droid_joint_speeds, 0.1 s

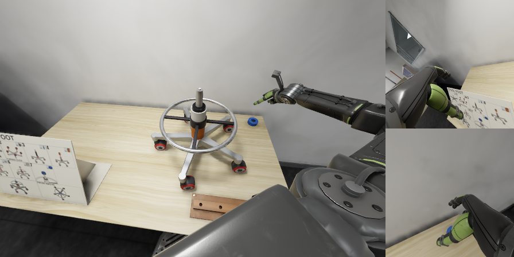R joints 73 93 -88 88 49 -36 110, 481 -643 198, 59 17 -79, 27 -96 0, 90, tips 15 -5 124, 24 99 126, 6 99 126, -10 40 66, -22 39 60. L joints 97 76 -60 121 60 -84 52, 477 356 463, 41 9 -91, -89 -18 -42, 96, tips 15 8 124, 24 -102 125, 7 -102 125, -10 -40 66, -22 -39 60. Torso joints 363. Base. Head -25 48. Camera 92 -34 630, 61 -28 -74, -42 -91 0

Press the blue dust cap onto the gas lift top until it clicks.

[-0.33, -0.26, -0.21, -0.24, -0.50, -0.02, 0.61, 0.06, 0.000, 0.000, 0.000, 0.000, 0.000, 0.000, 0.000, 0.000, 0.000, 0.000, 0.000, 0.000, 0.000, 0.000, 0.000, 0.00, 0.00, 0.00, 0.00, 0.00, 0.00, 0.00, 0.01, 0.000, 0.000, 0.000, 0.000, 0.000, 0.000, 0.000, 0.000, 0.000, 0.000, 0.000, 0.000, 0.000, 0.000, 0.000, 0.000, 0.000, 0.000, 0.00, 0.00, 0.00]
